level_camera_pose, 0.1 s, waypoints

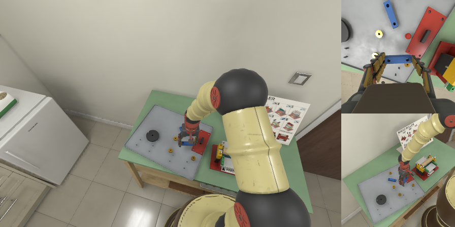R 106 871 452, -1 100 0, 100 1 -1, 79. Base. Camera 974, 0 79 62, 100 0 0
R526718363499600500600501499079 B500500500

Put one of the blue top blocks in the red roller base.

R533714361500600500599500516070
